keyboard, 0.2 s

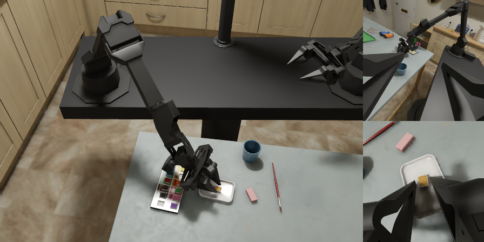R 102 891 527, 59 77 -25, -39 0 -92, 26. L 340 662 775, -91 23 -34, -35 0 94, 66. Camera 1709, 0 75 66, 100 0 0

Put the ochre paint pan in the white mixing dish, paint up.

R> r11 s1 e1 x1
